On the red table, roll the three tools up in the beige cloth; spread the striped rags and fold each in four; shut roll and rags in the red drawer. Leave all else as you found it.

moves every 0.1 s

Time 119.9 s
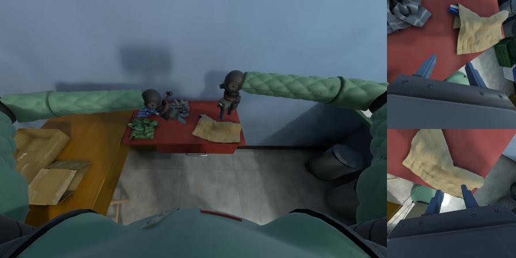C551 R543633378500600500584500555046e657564325 L479640377550585516570472435070e335571325 E500552

R504503496500494500500 L505502498501507503496
R507505494500492500500 L508504498502511505500
R509508492500490500500 L510505497502514506493
R510509491500488500500 L511506496502516507500
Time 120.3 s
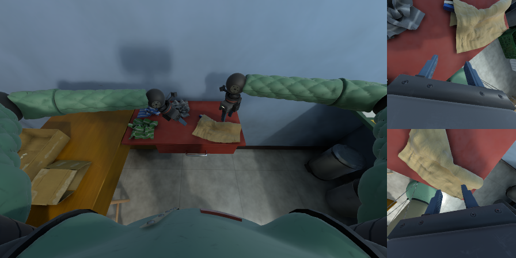C551 R546636376500600500577500564046e659564323 L482642376547588511561477424063e339570329 E500552

R510509491500488500500 L511506497503516508497
R509508491500488500500 L510506497503517508500
R509508491501488500500 L510505497502516507500
R509508492501488500500 L510505497502516507500e521496520
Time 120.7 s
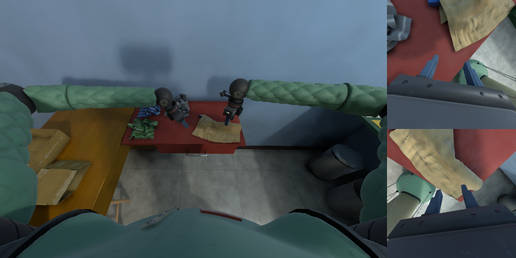C551 R549640372500600500565500576046e662566319 L486645375539592504544486411060e347569336 E500552

R509508492500488500497 L509506497503516507495e522494520
R509508492500488500500 L510506497503516507500
R509508491500488500500 L509506497502516507500
R509509491500488500500 L509505498502516507500
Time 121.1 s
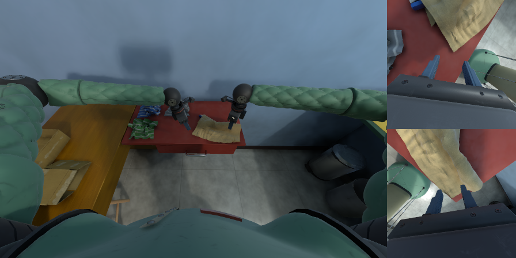C551 R553644369500600500550500586043e665566315 L490648374530595500523493403055e355566344 E500552

R509508491500488500500 L509505498503516507495
R509508491500488499500e503500496 L509506498503516507500
R509508492500488499500 L509506497503516507497
R508509492500488500500 L509505497502516507500
